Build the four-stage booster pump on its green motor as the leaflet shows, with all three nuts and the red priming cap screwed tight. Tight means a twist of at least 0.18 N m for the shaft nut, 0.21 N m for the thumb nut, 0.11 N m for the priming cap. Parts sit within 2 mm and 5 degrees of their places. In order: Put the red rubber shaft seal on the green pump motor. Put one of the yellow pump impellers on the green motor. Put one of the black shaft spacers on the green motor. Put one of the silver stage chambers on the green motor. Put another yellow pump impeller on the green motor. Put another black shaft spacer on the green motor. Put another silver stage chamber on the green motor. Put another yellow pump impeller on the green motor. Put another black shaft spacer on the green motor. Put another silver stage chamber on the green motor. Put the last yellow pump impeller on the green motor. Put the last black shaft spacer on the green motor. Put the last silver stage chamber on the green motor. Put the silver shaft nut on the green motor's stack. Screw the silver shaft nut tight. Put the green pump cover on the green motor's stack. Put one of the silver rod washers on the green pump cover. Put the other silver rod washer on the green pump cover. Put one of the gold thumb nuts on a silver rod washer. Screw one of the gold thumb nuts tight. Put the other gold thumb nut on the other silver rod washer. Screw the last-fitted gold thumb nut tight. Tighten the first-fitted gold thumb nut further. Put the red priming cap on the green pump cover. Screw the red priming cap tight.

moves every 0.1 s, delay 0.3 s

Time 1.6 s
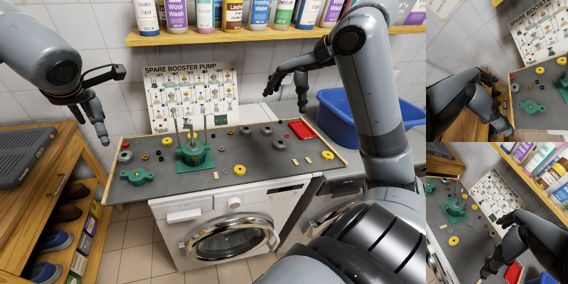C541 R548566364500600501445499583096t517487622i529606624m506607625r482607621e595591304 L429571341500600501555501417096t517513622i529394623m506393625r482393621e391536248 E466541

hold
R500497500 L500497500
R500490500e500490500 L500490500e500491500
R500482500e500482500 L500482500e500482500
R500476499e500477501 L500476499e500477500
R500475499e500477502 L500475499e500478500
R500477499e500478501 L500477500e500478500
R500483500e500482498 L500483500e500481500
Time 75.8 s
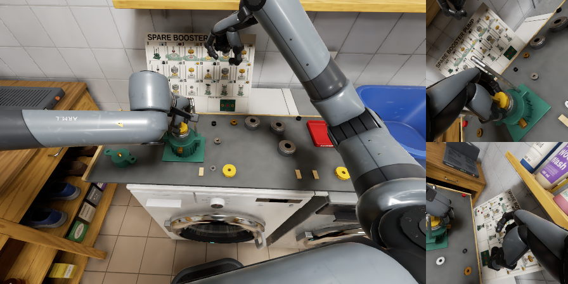C551 R507572378500600500427500568020t517521608i526571609m506544574r487540566e576579314 L474606348490599503478501402036t517483624i526429624m506430625r486457556e392546280 E488552

Lt499501500i500499500m500499500
Lt499501500m500499500
Lt500502500i500498500m500498500
Lt500502500i500498500m500498500
Lt500505500i501494500m500493500r500501502
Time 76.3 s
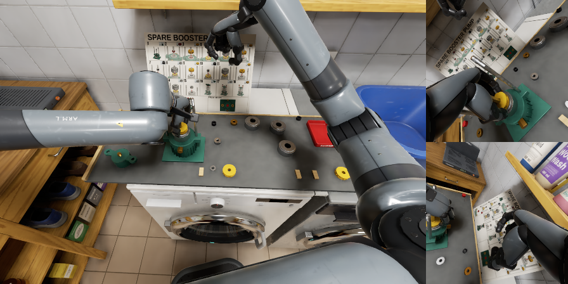C551 R507572378500600500427500568020t517521608i526571609m506544574r487540566e576579314 L474606348490599503478501402038t517484624i526428625m506429625r486457556e392546280 E488552

Li501493500m500491500r500501505
Lt500502500r500501505
Li500497500r500501505
L500498500t500499500r500501505
L500488500i500499500r500501505
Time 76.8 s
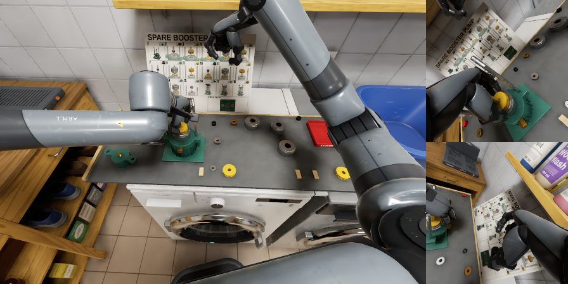C551 R507572378500600500427500568020t517521608i526571609m506544574r487540566e576579314 L474606348490599503478501402049t517488624i526422625m506422625r487458558e392546280 E488552

L500476499499500500500
L500464499
L500457500500500499500
L498453501e499476493
L495452502e499475492
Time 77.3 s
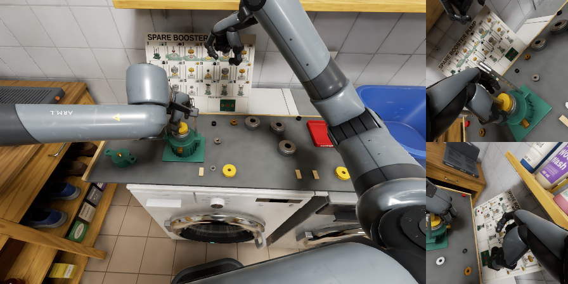C551 R507572378500600500427500568020t517521608i526571609m506544574r487540566e576579314 L474601348490599502478500402052t517488624i527419625m506419625r487459566e392544280 E488552

L485456507499499499500e496480489
L475466513
L466485518500499499500
L460505520500498498500
L461522519
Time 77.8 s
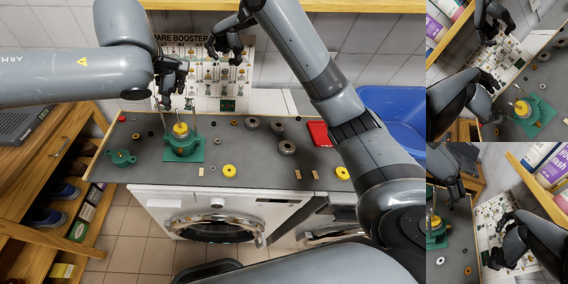C551 R507572378500600500427500568020t517521608i526571609m506544574r487540566e576579314 L470578349492600502479500402052t517488624i527419625m506419625r487459566e391533276 E488552

L466532516500498499500
L472539513500498499500
L477542511500498498500e493517495
L481545510e495516497
L484547508500499499500
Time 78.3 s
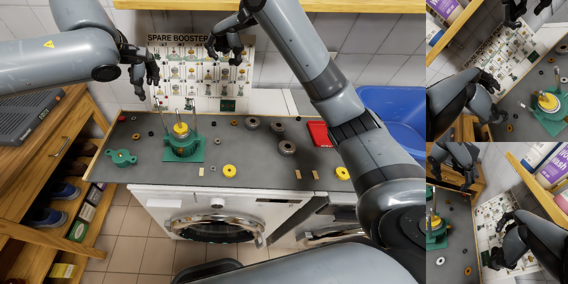C551 R508572378500600500427500568020t517521608i526571609m506544574r487540566e577579314 L452581359494600501481500402052t517488624i527419625m506419625r487459566e385536269 E488552

L487548506500498499500
L490548504500498498500
L493544503
L495540501500499499500
L497533500e502514503
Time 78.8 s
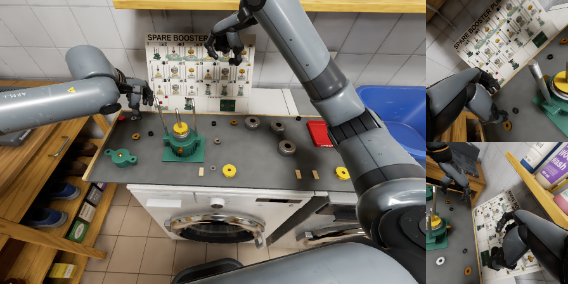C551 R507572378500600500427500568020t517521608i526571609m506544574r487540566e576579314 L441606364497600500484500401052t517488624i527419625m506419625r487459566e383546268 E488552

L500525500
L500513500
L500505500
hold
hold
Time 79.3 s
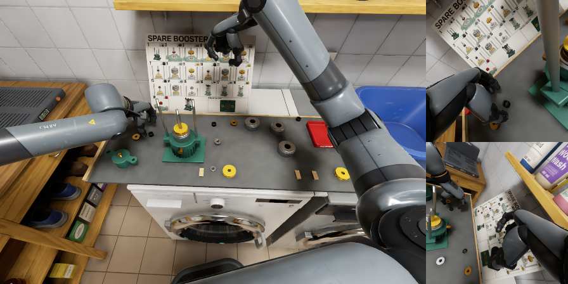C551 R508573378500600500427500568020t517521608i526571609m506544574r487540566e577580314 L439627365498600500486500401052t517488624i527419625m506419625r487459566e383557270 E488552

hold
hold
L500505499501499500500t500494500i499506500m500506500
L500511499t500489500i499510500m500511500
L500513499t500495500i500502500m500503499
L500511500t500499500i500501500m500502500
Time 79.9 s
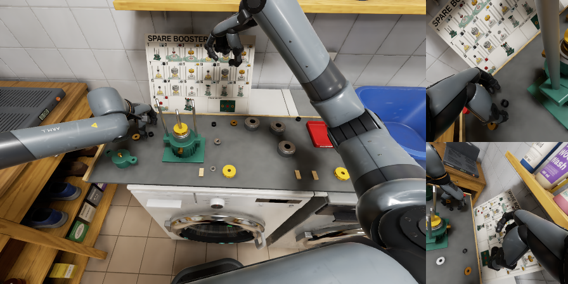C551 R507573378500600500427500568020t517521608i526571609m506544574r487540566e577580314 L439628365498600500486500401052t517488624i527419625m506419625r487459566e383557270 E488552

L500509500t500497500i500503500m500503500
L500507500t500496499i500504499m500504499
L500504500t501490498i500506499m500506498r500500498
L500501500499500500500t501500500i500500501m500501500r500501500
Lt500495499i500502500m500502500
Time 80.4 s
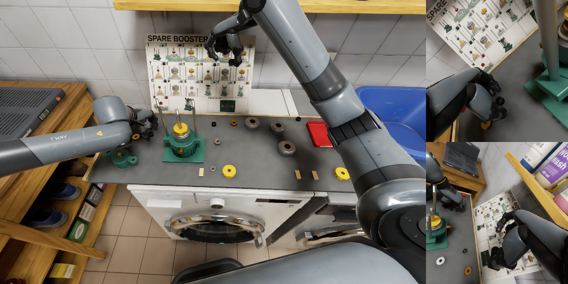C551 R507573378500600500427500568020t517521608i526571609m506544574r487540566e577580314 L439634365498600501486501401036t517480624i526427625m506427625r487459566e384561270 E488552

L500501500t501491498i500504499m500504499r500500498
Lt499500500i500502500m500502500r500500501
L500500499t500500502i500503501m500503501
L500498499t499501502m500503501r500500502
Lt500498501i500505500m500504501
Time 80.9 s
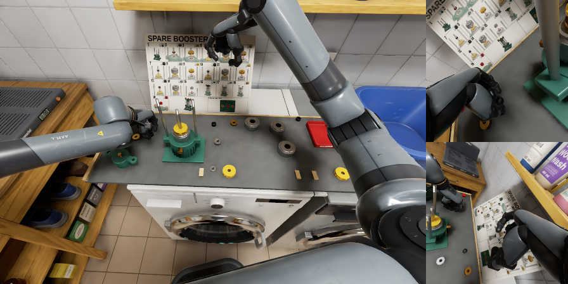C551 R507573378500600500427500568020t517521608i526571609m506544574r487540566e577580314 L439634365498600500486500401022t517471622i526431624m506432623r487460565e384561270 E488552

Lt500495500i499507500m500505500
Lt500494500i499507500m500505500
Li499506500m500506500
Lt500495500i499507500m500505500
Lt500497499i500503499m500501499
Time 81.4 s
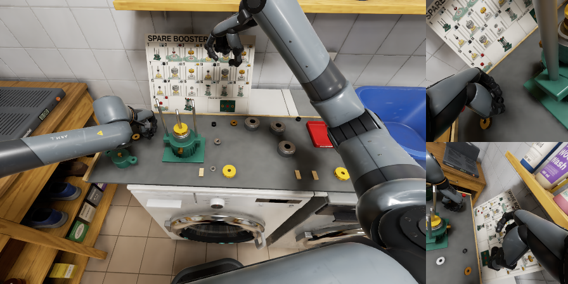C551 R507573378500600500427500568020t517521608i526571609m506544574r487540566e577580314 L439634365498600500486500401016t517470624i525437625m506437625r487460567e384561270 E488552

Lt501490497i500505498m500503498r500500498
Lt502484495i499507497m500505497r500500497
L500499500t502483494i499508497m500507497
L500497500t502483495i499510497m500508497r500500497
L500489500r500500497
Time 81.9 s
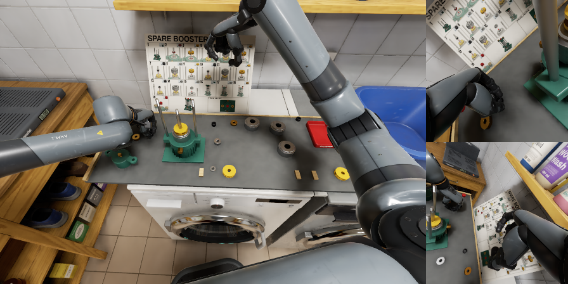C551 R507573378500600500427500568020t517521608i526571609m506544574r487540566e577580314 L439634365498600500486500401010t517467624i525441625m506440625r487460566e384561270 E488552

L500480500t501485495r500500497
L501470500500499499500r500500497e497483498
Re499502501 L501463499500498499500e497479498
Re500501500 L504458498499498500500t502484495r500499497e498478497
L505453497499497500500e499477497
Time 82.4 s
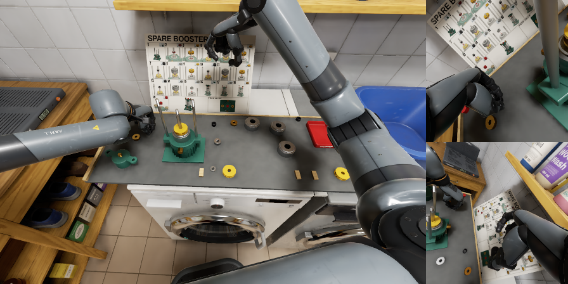C551 R507572378500600500427500568020t517521608i526571609m506544574r487540566e577580314 L439628365499600500487500401008t517466624i525441625m506441625r487460561e384559270 E488552

L508452496499497500500e500478498
L511452495500497500500r500499498e502480500
L514452493500496501500e503479501
L516455491500496501500e505482503
L521456490500496500500e507483505
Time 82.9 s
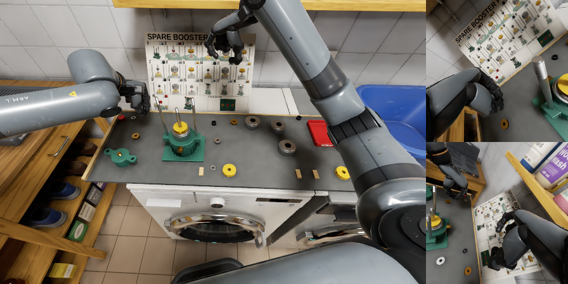C551 R507571378500600500427500568020t517521608i526571609m506544574r487540566e576579314 L442603363500600500491500400008t516466624i525441625m506441625r487459558e383546268 E488552

L526460488500496500500e509482507
L530465485500496501500
L535471482500497501500
L539482480499497500500
L540494480500497500500
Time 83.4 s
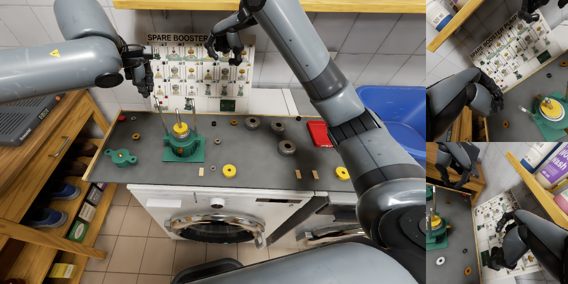C551 R507572378500600500427500568020t517521608i526571609m506544574r487540566e576579314 L453580358499600500499500400008t516466624i525441625m506441625r487458556e385537270 E488552

L531510484
L520521490500499500500
L509524495499499500500e505506507
L502519499e502504503
L500510500
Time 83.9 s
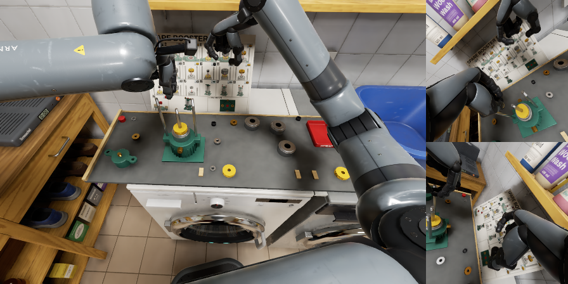C551 R507572378500600500427500568020t517521608i526571609m506544574r487540566e576579314 L472576348498600500504501400008t516466624i525441625m506441625r487458556e392533277 E488552

hold
L501500499
hold
L500501500
L500503500502500498500
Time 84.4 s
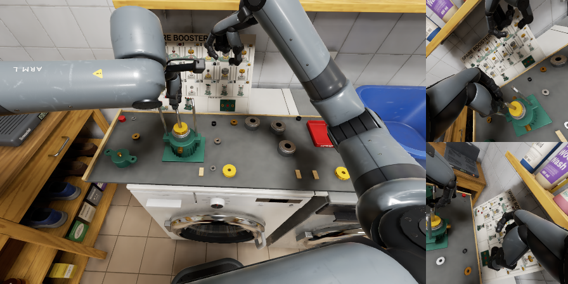C551 R507572378500600500427500568020t517521608i526571609m506544574r487540566e576579314 L473583347498600500505500400008t516466624i525441625m506441625r487458556e394535279 E488552

L500505499503500496500
L500504498
L500502499501500499500
L500503500
L500506500
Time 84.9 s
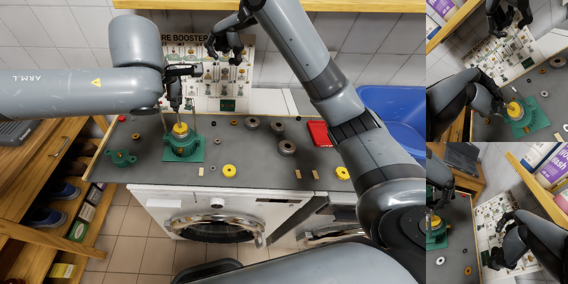C551 R507572378500600500427500568020t517521608i526571609m506544574r487540566e576579314 L474584347502600502505502400008t516466624i525441625m506441625r487458556e392536278 E488552

L501512500499500502500
L501518500499500504500t503484495r500499500
L501527500498500507500
L502533500498500509500
L502528501499500507500e510508511
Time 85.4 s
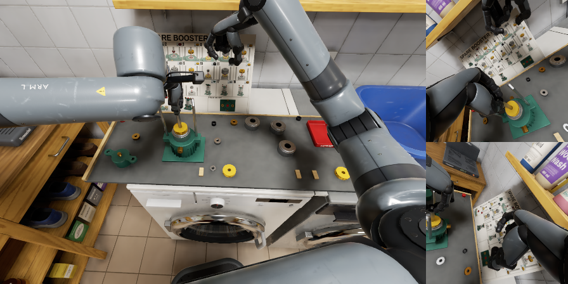C551 R507572378500600500427500568020t517521608i526571609m506544574r487540566e576579314 L474588347500600502505502400008t516466624i525441625m506441625r487458556e393538279 E488552

L501519500e505504505
L500511499
L500507499
L500505500
L500504500
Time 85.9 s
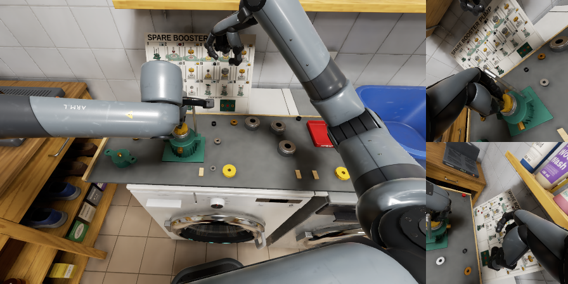C551 R507572378500600500427500568020t517521608i526571609m506544574r487540566e576579314 L474602347490599500505501400008t517466624i525442625m506441625r486457556e397542284 E488552

hold
hold
hold
R508493497 Lt502488496i499507497m500506497
R517486494 Lt501496499i500502499m500502499
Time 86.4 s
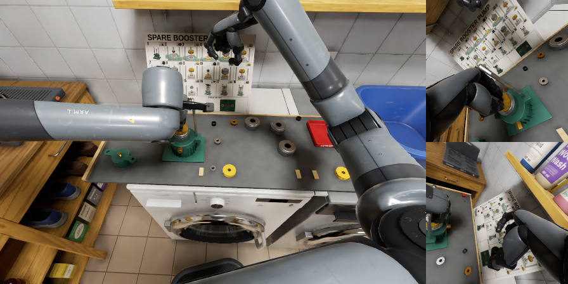C551 R507572378500600500427500568020t517521608i526571609m506544574r487540566e576579314 L474604347490600500505501400008t517466624i525442625m506441625r486457556e397543284 E488552

R527486491 L501500500t500501500i500499500m500499500
R536488489 L501498500t500501500i500499500m500498500
R542491486499500500500 L501487500t500501500i500498500m500498500
R545494485e535493481 L500475500t500502500i500498500m500498500
R546496485e537493477 L500464499t500505500i501493500m500494500r500501502
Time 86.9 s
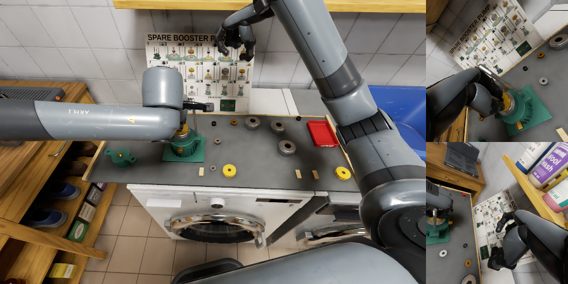C551 R516567375500600500427500568020t517521608i526571609m506544574r487540566e580578313 L474604347490600500505501400011t517468624i525440625m506440625r486457556e397543284 E488552

R547497484e529500477 L501456499t500511500i501489500m500489500r500501505
R547500484e529499474 L502452501499502499500t500514500i501485500m500485500r500503506
R545503486e531497470 L506454504499504499500t500516500i502484500m500484500r500502506
R543506486500500500500 L520465510500506500500t500517500i502483500m500483500r500501505
R540510487 L534480515500508501500t500515500i501486500m500486500r500500504
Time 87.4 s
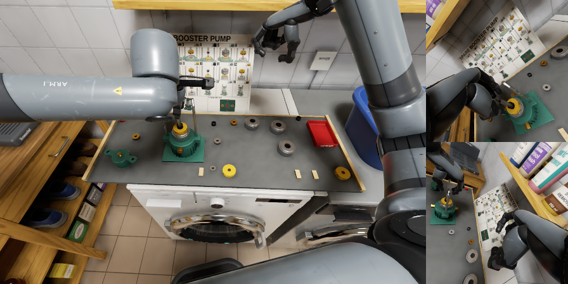C551 R540564367500600500427500568020t517521608i526571609m506544574r487540566e597578302 L474586347491600500504501400028t517476624i525431625m506431625r487458560e397536283 E488552

R532515491 L542497519500510501500
R522518494 L544512520501511501500i500496499e533504522
R510512497 L541521520501511500500e532508520
R502504499 L539524519501512500500e531512518
L537527517501513500500e529517516
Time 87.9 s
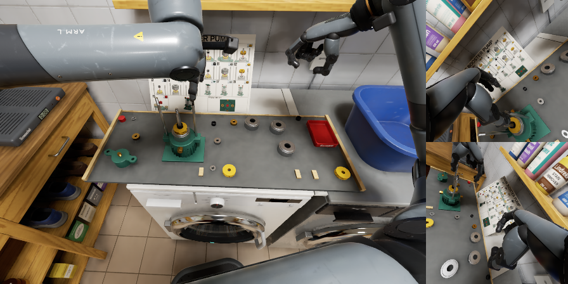C551 R560570360500600501426499568020t517521608i526571609m506544574r487540566e608581287 L489575354490599501490499401070t517497624i527410625m506410625r487460566e406531288 E488552

R500500500 L537530517501513500500e530517514
L537532517501512500500
L536533516502512500500
L534534515502512500500
L533535515501512500500
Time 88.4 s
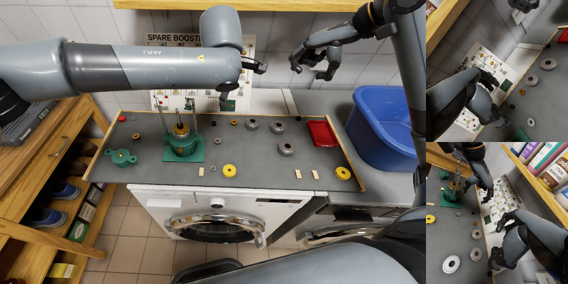C551 R562572360500600500426500568020t517521608i526571609m506544574r487540566e609583284 L511589364489599503467499406072t517498624i528409624m506409625r487460566e424537298 E488552

L532536515501512500500
L530538514501511500500e534521502
L526537512501509500500
L521534510501507500500
L514529506501505499500
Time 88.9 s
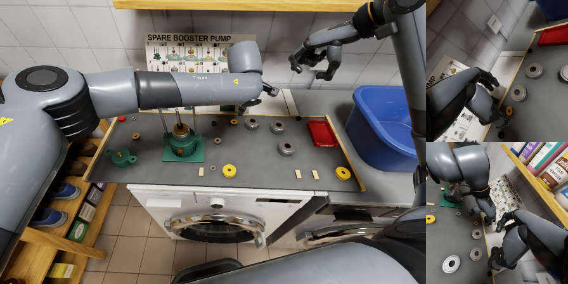C551 R562572360500600500426500568020t517521608i526571609m506544574r487540566e609583284 L529607373489599506447499415072t517498624i528409624m506409625r487460566e442549302 E488552

L508523504501504499500
L503514502501502500500
hold
hold
hold
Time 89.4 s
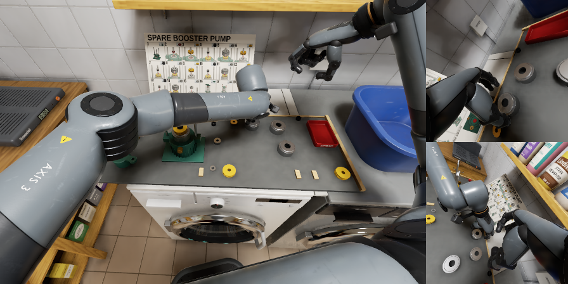C551 R562572360500600500426500568020t517521608i526571609m506544574r487540566e609583284 L538623377489599508438499421072t517498624i528409624m506409625r487460566e456559300 E488552

Le501495501
Le503486501
L499500500e505480501
L499500500e505482500
Le503491500
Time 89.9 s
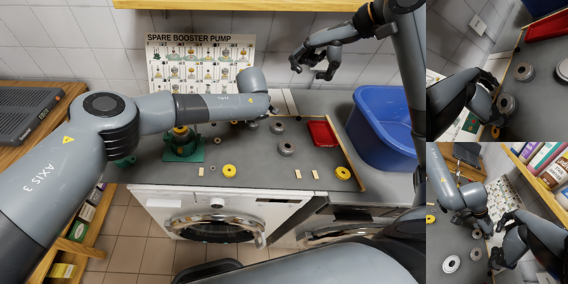C551 R562572360500600500426500568020t517521608i526571609m506544574r487540566e609583284 L538623377489599508438500421072t517498624i528409624m506409625r487460566e457558300 E488552

hold
hold
hold
hold
L500506499
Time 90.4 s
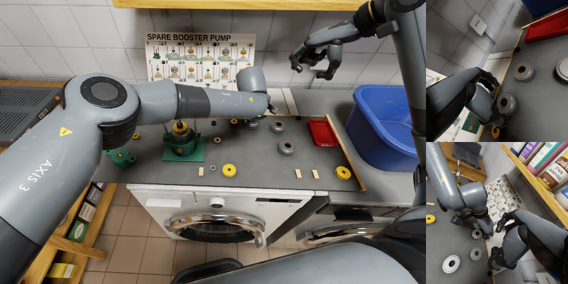C551 R562571360500600500426500568020t517521608i526571609m506544574r487540566e609583285 L538623377489599508438500421072t517498624i528409624m506409625r487460566e458551300 E488552

L499513499501500500500
L499515500
L500513500500500500500
L500510500
L500507500
hold
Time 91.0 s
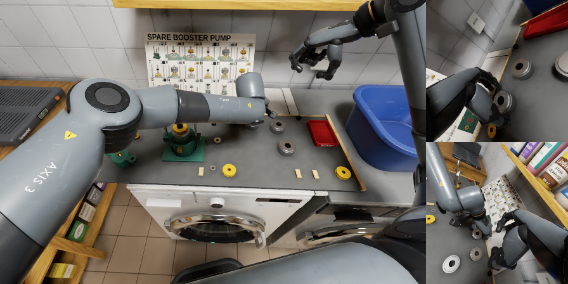C551 R562571360500600500426500568020t517521608i526571609m506544574r487540566e609583285 L538627377489599509438501421072t517498624i528409624m506409625r487460566e459554300 E488552

L500501500
hold
hold
Li500504501m500503500
Lt500497500i499506501m500505500
Li499505500
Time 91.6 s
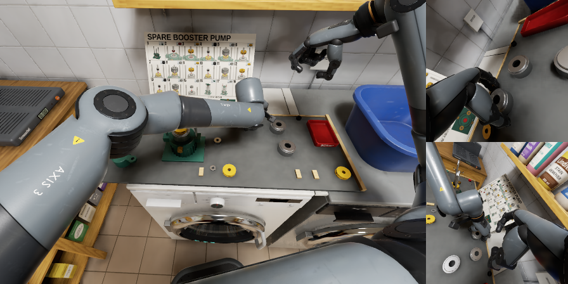C551 R562571360500600500426500568020t517521608i526571609m506544574r487540566e609583285 L538630377489599509439500421072t517498624i528409624m506409625r487460566e460556300 E488552

Lm500505500
Lt500497500i500503500m500505500
Li500504500m500505500
Lt500497500i500505500m500505500
Lt500497500i500504500m500505500
Lt500497500i500505500m500505500
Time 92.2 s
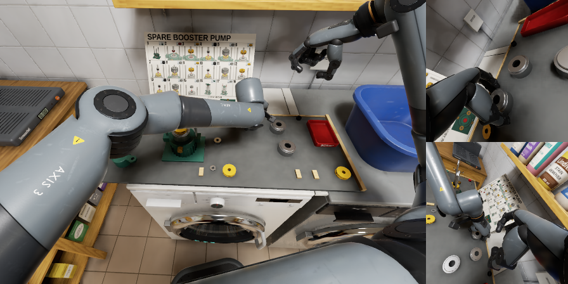C551 R562571360500600500426500568020t517521608i526571609m506544574r487540566e609583285 L538630377489599509439500421062t517495624i527415625m506416625r487460566e460556300 E488552

Lt500497500i500505500m500506500
Lt500501500i499505500m500501500
Lt500498500i500501500m500501500
Lt500493500i500502500m500502499r500500498
Lt500488499i500503499m500504498r500500497
Li500504499m500505498
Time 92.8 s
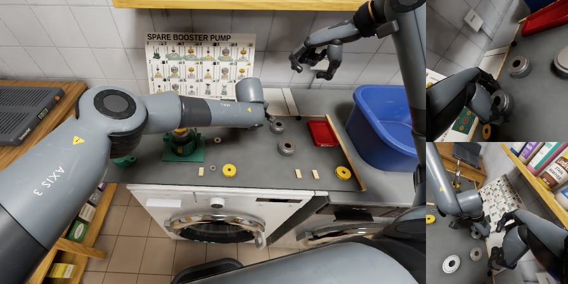C551 R562571360500600500426500568020t517521608i526571609m506544574r487540566e609583285 L538630377489599509439500421053t517493624i526423625m506423625r487460566e460556300 E488552

Lt501488499i500506499m500506499r500500497
Lm500507499r500500497
hold
Lr500500497
L500499499
L500496500
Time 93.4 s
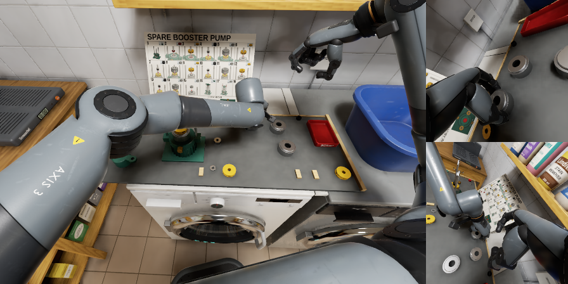C551 R562571360500600500426500568020t517521608i526571609m506544574r487540566e609583285 L538630377489599509439500421050t517490624i526423625m506424625r487460562e460556300 E488552

L500488500r500499498
L499480499
L496471498499500500500
L491464497499499499500r500499499
L484460493499498499500
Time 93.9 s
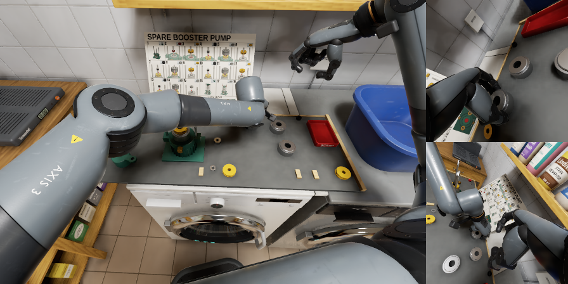C551 R562571360500600500426500568020t517521608i526571609m506544574r487540566e609583285 L538628377489599509439500421050t517491624i526423625m506424625r487460559e459555300 E488552

L477460489499497500500
L472460487499496500500
L470461486500496500500r500499499e466470496
L469463485500496501500
L468464485499496501500
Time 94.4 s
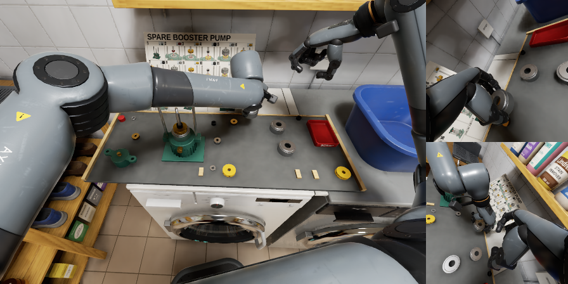C551 R562571360500600500426500568020t517521608i526571609m506544574r487540566e609583285 L532610374490599508441500419050t517491624i526423625m506424625r487458557e447543301 E488552

L467465485499495500500
L465466484499495500500
L464467484499495501500e469477482
L464468483499495501500e470478480
L464470483499495501500e469482478
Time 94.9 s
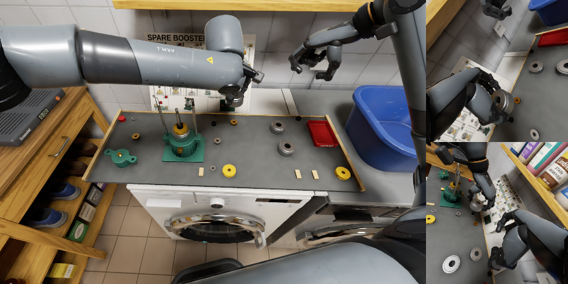C551 R562572360500600500426500568020t517521608i526571609m506544574r487540566e609583284 L515590366489599508447501415050t517491624i526423625m506424625r486457556e428530297 E488552

L462472482499496501500e469485477
L460475482499496500500e468488474
L458479481499496500500e468491472
L457490481499496501500e468496471
L460503482499496501500e471501473
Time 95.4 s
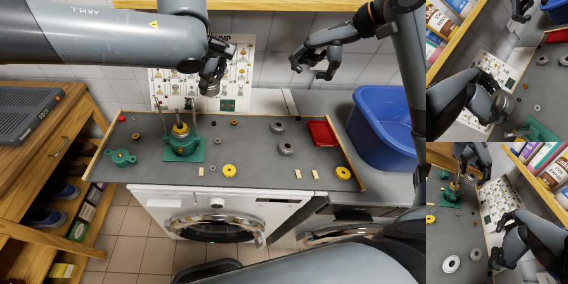C551 R562572360500600500426500568020t517521608i526571609m506544574r487540566e609583284 L495573357488599507455500411050t517491624i526423625m506424625r486457556e410520286 E488552

L473519487499497500500
L486529494499498500500
L495528499
L499521500
L500512499
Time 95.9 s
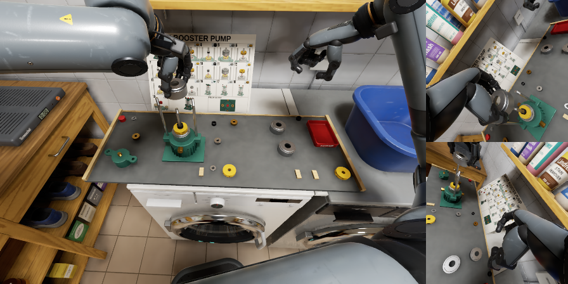C551 R562572360500600500426500568020t517521608i526571609m506544574r487540566e609583285 L475571348488599506461501408050t517491624i526423625m506424625r486457556e395519272 E488552

L500503499
hold
hold
R500500500 L501502502501500500500
L501505504501499500500
